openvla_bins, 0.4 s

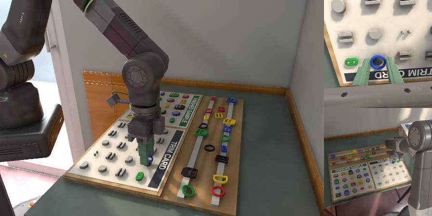R -38 123 665, 1 90 43, 30 -41 86, 30. Camera 439, -2 -90 -43

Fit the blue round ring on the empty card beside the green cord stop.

128 137 132 128 128 128 51
